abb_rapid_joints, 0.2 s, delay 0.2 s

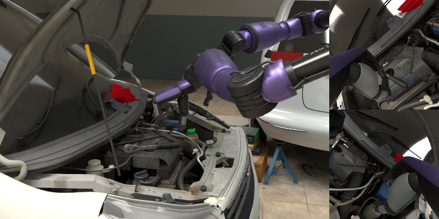R joints 58 63 -72 109 41 -52 51, 785 -446 204, 8 1 -100, 99 10 8, 55, tips 26 26 218, 26 138 219, 11 77 130, -17 70 115, -37 68 104. L joints 62 4 -77 78 23 -79 68, 828 -95 158, 3 3 -100, -100 7 -2, 0, tips 30 -67 195, 32 -93 199, 11 -79 110, -18 -75 98, -39 -73 89. Torso joints 635. Camera 442 1545 726, 23 -93 -27, -97 -24 1
T_ROB_R: MoveAbsJ [57.9,63.3,-72.4,108.8,40.8,-52.3,51.1], vmax, fine, tool0;
T_ROB_R: g_MoveTo 54.7;
T_ROB_R: Set_thumb [26.3,26.2,217.6];
T_ROB_R: Set_index [26.0,137.6,219.5];
T_ROB_R: Set_middle [11.2,76.5,129.6];
T_ROB_R: Set_ring [-17.3,69.9,115.0];
T_ROB_R: Set_little [-37.2,68.2,103.9];
T_ROB_L: MoveAbsJ [61.7,4.1,-77.2,78.0,23.2,-79.1,67.8], vmax, fine, tool0;
T_ROB_L: g_MoveTo 0.0;
T_ROB_L: Set_thumb [29.7,-66.9,195.0];
T_ROB_L: Set_index [31.6,-93.4,198.7];
T_ROB_L: Set_middle [11.2,-78.6,109.5];
T_ROB_L: Set_ring [-17.6,-74.9,98.2];
T_ROB_L: Set_little [-38.9,-73.1,89.3];
Set_torso [635.2];

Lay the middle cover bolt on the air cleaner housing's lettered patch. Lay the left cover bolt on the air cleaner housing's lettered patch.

T_ROB_R: MoveAbsJ [57.0,73.0,-72.7,109.7,47.8,-45.8,44.5], vmax, fine, tool0;
T_ROB_R: Set_thumb [26.8,25.7,217.5];
T_ROB_R: Set_index [26.1,137.5,219.5];
T_ROB_R: Set_middle [11.2,76.5,129.7];
T_ROB_R: Set_ring [-17.4,70.0,115.3];
T_ROB_R: Set_little [-36.7,68.3,103.8];
T_ROB_L: MoveAbsJ [67.2,-3.5,-84.0,60.9,28.9,-62.8,64.3], vmax, fine, tool0;
T_ROB_L: Set_thumb [30.0,-72.6,193.0];
T_ROB_L: Set_index [33.0,-87.4,195.7];
T_ROB_L: Set_middle [11.2,-78.6,109.4];
T_ROB_L: Set_ring [-17.8,-75.4,97.6];
T_ROB_L: Set_little [-38.2,-73.0,89.4];
